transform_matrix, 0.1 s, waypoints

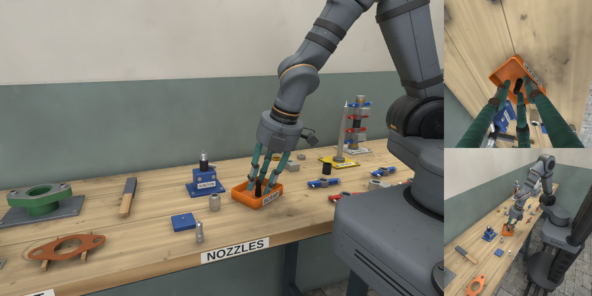R 400 182 36, 26 14 -96, -85 -45 -29, 35. Base. Camera -161 481 354, 90 -31 -32, -33 -94 -2
matrix: 0.467 -0.845 0.259 0.400 -0.884 -0.446 0.140 0.182 -0.003 -0.295 -0.956 0.036; gripper: 0.035
base: 0.000 0.000 0.000

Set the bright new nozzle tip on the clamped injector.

matrix: 0.476 -0.840 0.262 0.384 -0.880 -0.454 0.142 0.211 0.000 -0.298 -0.955 0.087; gripper: 0.040
